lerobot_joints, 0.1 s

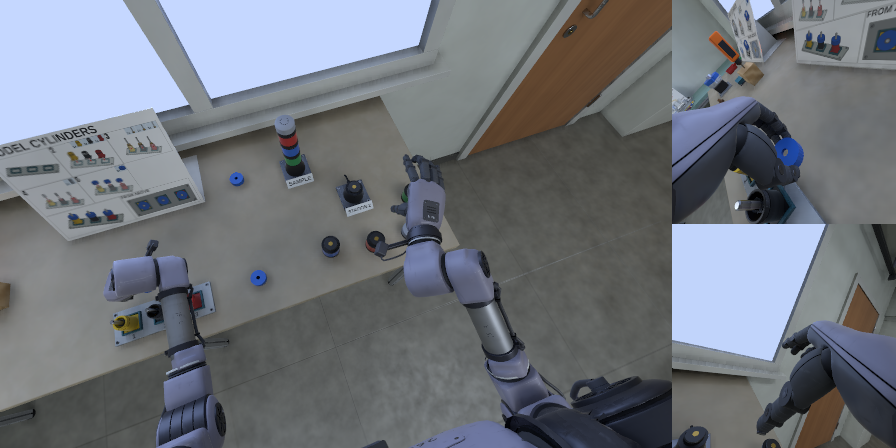R joints -19 14 140 148 50 -125, 457 -266 1124, 72 -12 -68, 57 -46 68, 96, tips 15 -12 123, 26 105 124, 5 106 125, -16 106 122, -40 102 103. L joints 14 8 78 -27 -77 70, 509 423 915, 0 0 -100, -37 -93 0, 37, tips 14 -19 124, 23 -70 126, 5 -72 125, -12 -41 58, -27 -39 53. Torso joints 598. Base. Camera 213 -19 1685, 34 -12 -93, -34 -94 0
{"right_j1.pos": -18.9, "right_j2.pos": 13.9, "right_j3.pos": 140.1, "right_j4.pos": 148.2, "right_j5.pos": 50.0, "right_j6.pos": -125.1, "right_grip.pos": 100, "right_thumb_x.pos": 15.0, "right_thumb_y.pos": -12.0, "right_thumb_z.pos": 123.1, "right_index_x.pos": 25.9, "right_index_y.pos": 105.4, "right_index_z.pos": 124.4, "right_middle_x.pos": 5.0, "right_middle_y.pos": 106.3, "right_middle_z.pos": 125.3, "right_ring_x.pos": -16.1, "right_ring_y.pos": 106.2, "right_ring_z.pos": 121.7, "right_little_x.pos": -39.7, "right_little_y.pos": 102.0, "right_little_z.pos": 103.2, "left_j1.pos": 13.5, "left_j2.pos": 7.5, "left_j3.pos": 78.0, "left_j4.pos": -27.3, "left_j5.pos": -77.5, "left_j6.pos": 70.4, "left_grip.pos": 39, "left_thumb_x.pos": 14.5, "left_thumb_y.pos": -18.9, "left_thumb_z.pos": 124.3, "left_index_x.pos": 22.6, "left_index_y.pos": -70.5, "left_index_z.pos": 125.5, "left_middle_x.pos": 5.0, "left_middle_y.pos": -71.6, "left_middle_z.pos": 125.0, "left_ring_x.pos": -11.5, "left_ring_y.pos": -40.8, "left_ring_z.pos": 58.1, "left_little_x.pos": -27.4, "left_little_y.pos": -38.7, "left_little_z.pos": 52.7, "t1.pos": 597.8, "forward.pos": 0.0, "left.pos": 0.0, "turn_left.pos": 0.0}

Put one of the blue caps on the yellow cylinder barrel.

{"right_j1.pos": -19.0, "right_j2.pos": 13.8, "right_j3.pos": 140.1, "right_j4.pos": 148.1, "right_j5.pos": 50.0, "right_j6.pos": -125.2, "right_grip.pos": 100, "right_thumb_x.pos": 15.0, "right_thumb_y.pos": -12.0, "right_thumb_z.pos": 123.1, "right_index_x.pos": 25.9, "right_index_y.pos": 105.4, "right_index_z.pos": 124.4, "right_middle_x.pos": 5.0, "right_middle_y.pos": 106.3, "right_middle_z.pos": 125.3, "right_ring_x.pos": -16.1, "right_ring_y.pos": 106.2, "right_ring_z.pos": 121.8, "right_little_x.pos": -39.7, "right_little_y.pos": 102.0, "right_little_z.pos": 103.2, "left_j1.pos": 12.9, "left_j2.pos": 10.8, "left_j3.pos": 84.8, "left_j4.pos": -25.4, "left_j5.pos": -89.3, "left_j6.pos": 75.8, "left_grip.pos": 23, "left_thumb_x.pos": 16.2, "left_thumb_y.pos": -38.4, "left_thumb_z.pos": 120.2, "left_index_x.pos": 21.6, "left_index_y.pos": -60.1, "left_index_z.pos": 123.3, "left_middle_x.pos": 5.0, "left_middle_y.pos": -61.9, "left_middle_z.pos": 122.0, "left_ring_x.pos": -11.5, "left_ring_y.pos": -41.2, "left_ring_z.pos": 56.8, "left_little_x.pos": -27.2, "left_little_y.pos": -38.7, "left_little_z.pos": 52.6, "t1.pos": 597.8, "forward.pos": 0.0, "left.pos": 0.0, "turn_left.pos": 0.0}
